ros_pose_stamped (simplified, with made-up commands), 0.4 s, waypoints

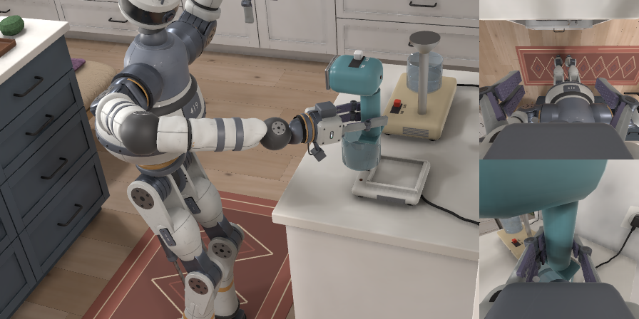R 601 -127 1086, 73 67 -13, 68 -73 -1, 40. L 273 70 1217, 0 0 -100, 0 -100 0, 120. Camera 934 -1403 1944, -38 72 -58, 91 39 -12
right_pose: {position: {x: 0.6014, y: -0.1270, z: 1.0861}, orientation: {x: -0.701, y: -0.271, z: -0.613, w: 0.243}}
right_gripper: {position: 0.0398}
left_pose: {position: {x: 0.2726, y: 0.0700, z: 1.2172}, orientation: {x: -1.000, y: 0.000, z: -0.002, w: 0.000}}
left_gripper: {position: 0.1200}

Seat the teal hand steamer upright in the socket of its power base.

right_pose: {position: {x: 0.6695, y: -0.1168, z: 1.0778}, orientation: {x: -0.699, y: -0.283, z: -0.606, w: 0.252}}
right_gripper: {position: 0.0241}
left_pose: {position: {x: 0.2722, y: 0.0701, z: 1.2172}, orientation: {x: -1.000, y: 0.000, z: -0.001, w: 0.000}}
